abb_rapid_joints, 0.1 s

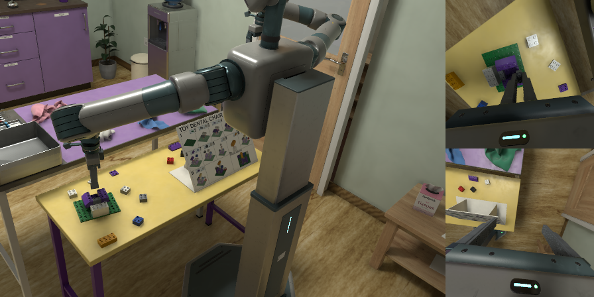R joints 106 76 -89 124 -78 101 -131, 444 -420 466, 0 0 -100, 0 -100 0, 128. L joints 64 69 -101 103 71 -59 109, 468 467 85, 0 0 -100, 93 -36 0, 14. Torso joints 823. Base. Camera -763 1055 1134, 57 -62 -54, -69 -72 9
T_ROB_R: MoveAbsJ [105.7,75.9,-89.4,123.7,-77.9,101.0,-131.0], vmax, fine, tool0;
T_ROB_R: g_MoveTo 128.0;
T_ROB_L: MoveAbsJ [63.5,68.8,-100.6,103.0,70.5,-58.5,109.4], vmax, fine, tool0;
T_ROB_L: g_MoveTo 14.4;
Set_torso [822.9];
Set_base [0.0,0.0,0.0];

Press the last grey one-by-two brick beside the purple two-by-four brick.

T_ROB_L: MoveAbsJ [62.3,69.5,-99.9,101.9,70.9,-57.6,114.8], vmax, fine, tool0;
T_ROB_L: g_MoveTo 0.3;
